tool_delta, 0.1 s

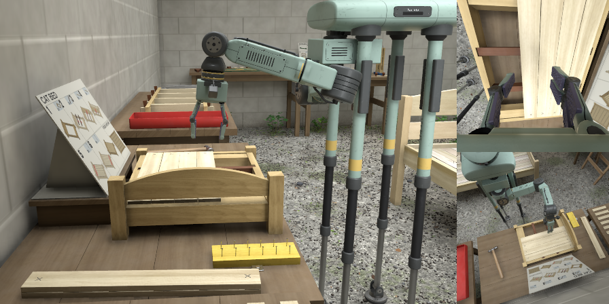R -60 274 1220, -11 99 -1, -99 -11 -8, 68. Base. Camera 489, 0 26 96, 100 1 0

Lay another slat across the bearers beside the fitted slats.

R500500500500500500500 B499524500
